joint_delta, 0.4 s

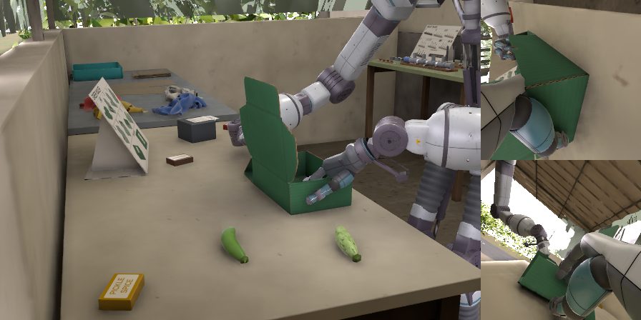R joints 14 39 -12 80 134 -76 -104, 526 -265 822, 17 79 -59, 12 58 81, 36, tips 21 27 154, 30 83 155, 6 85 154. L joints 33 40 -50 107 44 -34 -81, 632 58 812, 82 -8 -57, 23 96 19, 5, tips 16 -37 153, 28 -63 153, 6 -61 151. Torso joints 546. Base. Camera 1410 1058 1285, -48 -83 -28, -86 51 -3

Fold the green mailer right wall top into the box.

R501537484591443578578481t501511498i500497499m500499499 L488496498487484540482495t507473492i501513494m500501499 T499 B500500500
